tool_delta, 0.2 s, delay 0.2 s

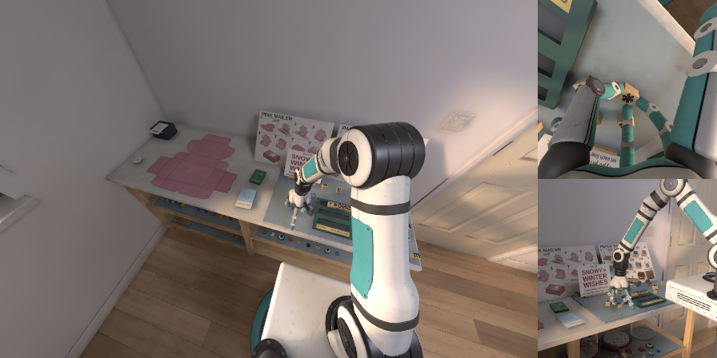R 142 792 446, 0 100 0, -81 0 59, 27, tips 0 -22 147, 113 -37 129, 13 18 147, -12 17 147, -111 -36 131. Base. Camera 828, 0 78 62, 100 0 0

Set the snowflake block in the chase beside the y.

R500501500500500500483t500505497i494502505m497496497r503497498l505502504
